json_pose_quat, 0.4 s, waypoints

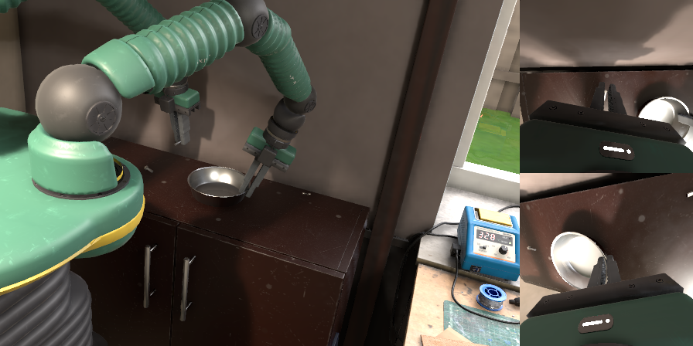R 566 -240 30, -10 33 -94, 24 -91 -35, 7. L 638 -13 73, 24 -3 -97, -16 -99 -1, 10. Base. Camera -467 -678 651, 83 33 -45, 42 -90 11
{"right": {"position": [0.566, -0.240, 0.030], "rotation": [0.174, -0.976, -0.130, 0.026], "gripper": 0.007}, "left": {"position": [0.638, -0.013, 0.073], "rotation": [0.007, 0.989, -0.078, 0.123], "gripper": 0.010}, "base": [0.000, 0.000, 0.000]}

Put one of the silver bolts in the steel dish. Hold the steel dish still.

{"right": {"rotation": [0.173, -0.976, -0.129, 0.026], "gripper": 0.005}, "left": {"position": [0.556, -0.118, 0.073], "rotation": [0.046, 0.946, -0.293, 0.133], "gripper": 0.008}}
